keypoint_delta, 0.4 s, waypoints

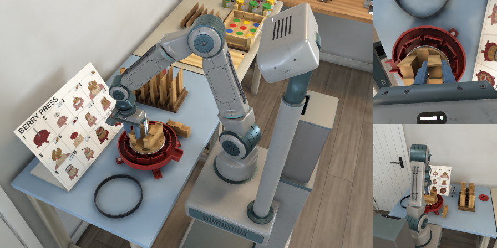R -202 1007 884, 8 100 -4, -90 9 42, 27. Base. Camera 1146, 0 73 68, 100 0 0

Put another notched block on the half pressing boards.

R511503496457504518507497495 B500500500
